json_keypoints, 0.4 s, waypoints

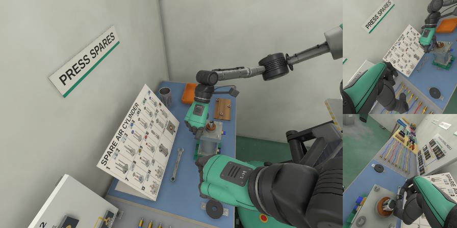R 515 71 182, -1 0 -100, 17 98 0, 7, tips 18 31 106, 18 61 107, 7 45 63, -11 43 56, -22 41 51. L 439 322 362, 1 0 -100, -91 42 -1, 32, tips 16 -15 108, 16 -79 108, 6 -43 74, -10 -40 66, -21 -39 59. Base. Camera 475 453 729, 25 -63 -74, -96 -26 -10
{"right": {"points": [516.4, 71.0, 302.3, 513.1, 58.2, 182.3, 517.8, 84.6, 182.3], "thumb": [17.6, 31.3, 106.2], "index": [18.2, 61.2, 107.4], "middle": [6.7, 45.0, 62.5], "ring": [-10.5, 43.1, 56.2], "little": [-21.9, 41.4, 51.0]}, "left": {"points": [438.1, 322.0, 482.0, 415.7, 333.1, 361.8, 462.6, 311.7, 362.1], "thumb": [15.9, -14.5, 107.6], "index": [15.8, -78.8, 107.7], "middle": [6.3, -43.5, 74.1], "ring": [-9.5, -39.9, 66.1], "little": [-21.4, -39.1, 59.5]}, "base": [0.0, 0.0, 0.000]}

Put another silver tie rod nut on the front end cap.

{"right": {"points": [516.9, 71.0, 313.2, 512.6, 58.2, 193.2, 517.7, 85.5, 193.3], "thumb": [17.6, 31.1, 106.3], "index": [18.0, 63.5, 107.4], "middle": [6.7, 43.0, 69.5], "ring": [-10.5, 41.7, 60.6], "little": [-22.0, 40.2, 55.4]}, "left": {"points": [438.0, 322.8, 482.2, 415.3, 333.1, 362.0, 462.4, 311.9, 362.4], "index": [15.5, -78.9, 107.7], "middle": [6.3, -43.5, 74.2], "ring": [-9.6, -39.8, 66.1], "little": [-21.1, -39.1, 58.5]}, "base": [0.0, -0.1, 0.000]}
